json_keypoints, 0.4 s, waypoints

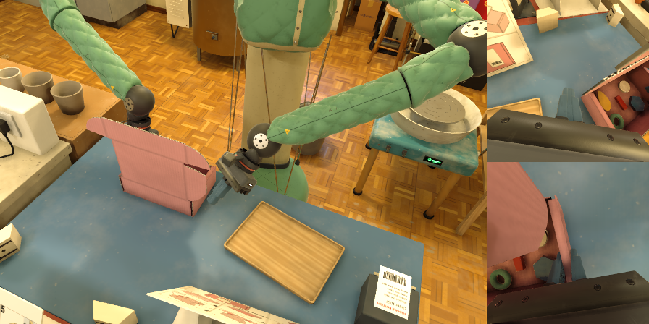R 595 -411 49, 26 -7 -96, -26 -96 0, 12. L 778 -140 136, 40 -56 -73, -80 -60 2, 0. Camera 1379 -33 888, -71 -4 -71, -11 99 5
{"right": {"points": [563.2, -403.1, 164.2, 599.1, -396.0, 48.8, 590.7, -427.0, 48.8]}, "left": {"points": [729.8, -73.5, 222.8, 769.8, -146.3, 135.7, 785.9, -134.4, 135.4]}}

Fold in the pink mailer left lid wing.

{"right": {"points": [563.2, -403.3, 150.8, 597.5, -402.0, 35.4, 592.3, -421.3, 35.4]}, "left": {"points": [735.9, -81.7, 214.6, 776.0, -157.6, 130.2, 792.5, -146.2, 130.1]}}
